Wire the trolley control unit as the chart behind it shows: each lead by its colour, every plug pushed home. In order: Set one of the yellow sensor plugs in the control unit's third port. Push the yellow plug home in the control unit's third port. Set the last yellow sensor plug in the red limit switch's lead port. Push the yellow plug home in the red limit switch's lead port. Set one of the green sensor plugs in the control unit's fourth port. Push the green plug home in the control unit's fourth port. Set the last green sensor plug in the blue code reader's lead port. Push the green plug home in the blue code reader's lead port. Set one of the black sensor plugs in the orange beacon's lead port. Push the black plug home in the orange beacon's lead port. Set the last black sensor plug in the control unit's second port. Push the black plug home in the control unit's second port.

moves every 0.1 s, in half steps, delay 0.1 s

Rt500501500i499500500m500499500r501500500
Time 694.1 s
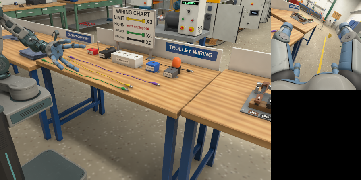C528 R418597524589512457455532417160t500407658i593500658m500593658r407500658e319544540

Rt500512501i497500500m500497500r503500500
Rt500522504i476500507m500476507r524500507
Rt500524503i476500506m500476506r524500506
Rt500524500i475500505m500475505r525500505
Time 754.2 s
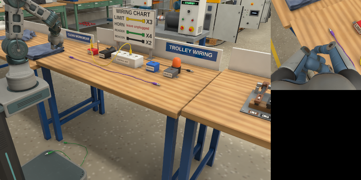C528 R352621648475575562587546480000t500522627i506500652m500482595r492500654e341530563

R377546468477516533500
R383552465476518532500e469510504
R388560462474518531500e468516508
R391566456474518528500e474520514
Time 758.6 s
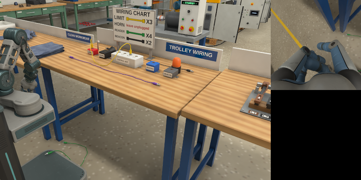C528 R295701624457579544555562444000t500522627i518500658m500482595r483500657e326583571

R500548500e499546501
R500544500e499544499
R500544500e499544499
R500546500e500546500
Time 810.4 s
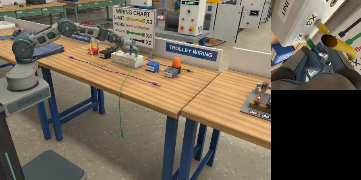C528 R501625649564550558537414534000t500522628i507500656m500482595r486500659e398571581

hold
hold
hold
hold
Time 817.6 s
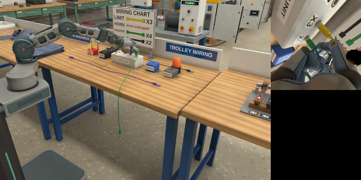C528 R501627650564550559537413533000t500522628i518500658m500482595r482500658e399572581

hold
hold
hold
hold
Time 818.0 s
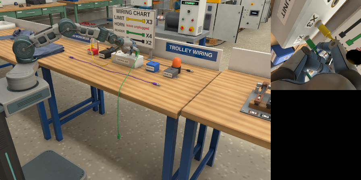C528 R501627650564550559537413533000t500522628i518500658m500482595r482500658e399572581

hold
hold
hold
hold
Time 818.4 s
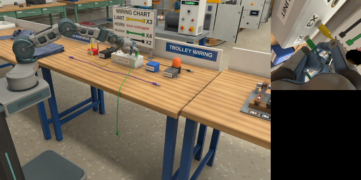C528 R501627650564550559537413533000t500522628i518500658m500482595r482500658e399572581

hold
hold
hold
hold
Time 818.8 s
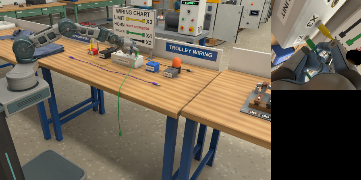C528 R501627650564550559537413533000t500522628i518500658m500482595r482500658e399572581

hold
hold
hold
hold
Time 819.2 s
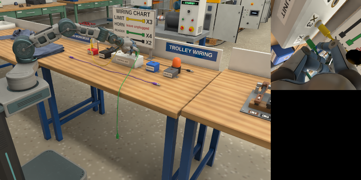C528 R501627650564550559537413533000t500522628i518500658m500482595r482500658e399572581

hold
hold
hold
hold
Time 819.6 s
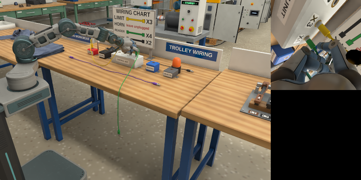C528 R501627650564550559537413533000t500522628i518500658m500482595r482500658e399572581

hold
hold
hold
hold
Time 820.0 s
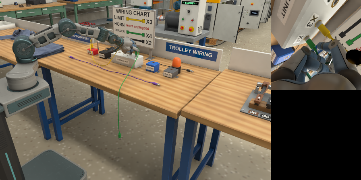C528 R501627650564550559537413533000t500522628i518500658m500482595r482500658e399572581

hold
hold
hold
hold
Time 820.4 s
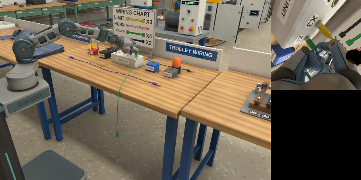C528 R501627650564550559537413533000t500522628i518500658m500482595r482500658e399572581

hold
hold
hold
hold
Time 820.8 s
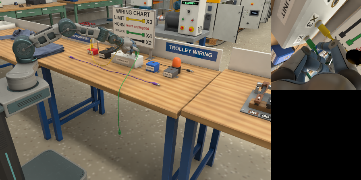C528 R501627650564550559537413533000t500522628i518500658m500482595r482500658e399572581

hold
hold
hold
hold
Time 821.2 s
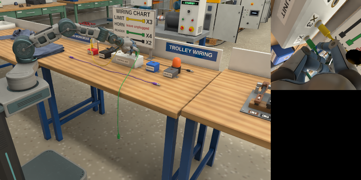C528 R501627650564550559537413533000t500522628i518500658m500482595r482500658e399572581

hold
hold
hold
hold
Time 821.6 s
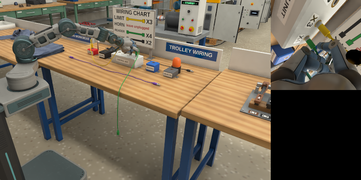C528 R501627650564550559537413533000t500522628i518500658m500482595r482500658e399572581

hold
hold
hold
hold
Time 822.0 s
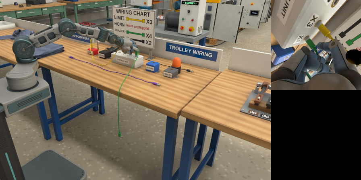C528 R501627650564550559537413533000t500522628i518500658m500482595r482500658e399572581

hold
hold
hold
hold
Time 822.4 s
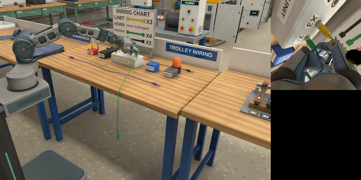C528 R501627650564550559537413533000t500522628i518500658m500482595r482500658e399572581

hold
hold
hold
hold
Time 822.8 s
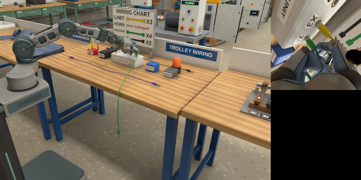C528 R501627650564550559537413533000t500522628i518500658m500482595r482500658e399572581

hold
hold
hold
hold
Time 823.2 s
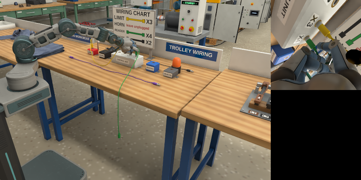C528 R501627650564550559537413533000t500522628i518500658m500482595r482500658e399572581

hold
hold
hold
hold
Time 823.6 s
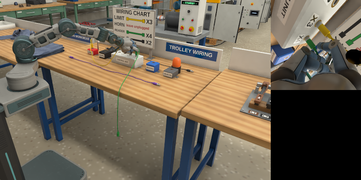C528 R501627650564550559537413533000t500522628i518500658m500482595r482500658e399572581

hold
hold
hold
hold
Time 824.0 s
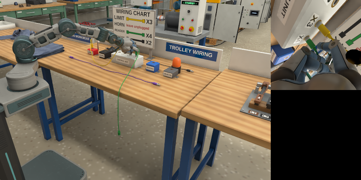C528 R501627650564550559537413533000t500522628i518500658m500482595r482500658e399572581

hold
hold
hold
hold
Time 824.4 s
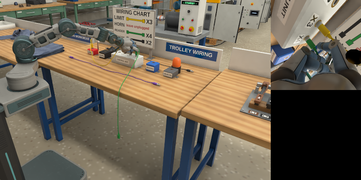C528 R501627650564550559537413533000t500522628i518500658m500482595r482500658e399572581

hold
R481494488
R459488473
R436478446
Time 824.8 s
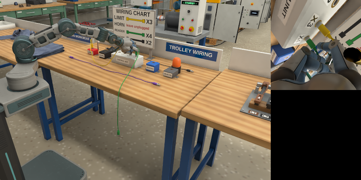C528 R500626649564550559537413533000t500522628i518500658m500482595r482500658e398571580

R428474422
R440472400497502503500
R460472387496504504500
R483474378495506506500e468462437
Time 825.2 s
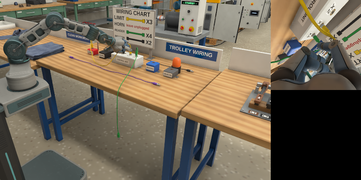C528 R487621633564550558537413533000t500522628i518500658m500482595r482500658e385560570

R498474370493508510500e479472440
R508476368493508510500e491472445
R514480368492508509500e498478449
R514484368492506509500
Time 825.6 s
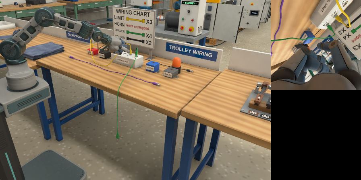C528 R485616607565555552543417535000t500522628i518500658m500482595r482500658e380553558

R508486365495504509500
R499494366496502507500e512470454
R491502366496502504500e517462458
R485510366497500503500e521468454
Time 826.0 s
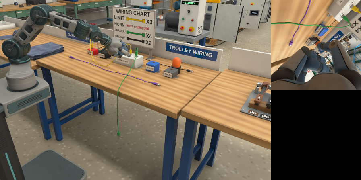C528 R486613578564561547549421537000t500522628i518500658m500482595r482500658e381548547

R480518369499498504500e528480449
R477526369499498504500e532490445
R477532372e535496439
R473540374499496501500e536508429
